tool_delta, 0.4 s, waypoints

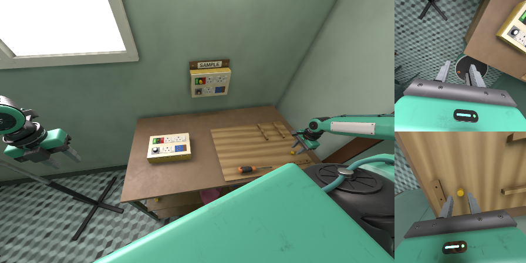R 583 653 432, 0 100 0, -14 0 99, 36. L -435 396 213, -1 100 -1, 92 1 40, 48. Base. Head -24 49. Camera 713, 0 75 66, 100 0 0

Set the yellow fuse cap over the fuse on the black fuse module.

R500502531 L500500500500500500500 B500500500 E501500
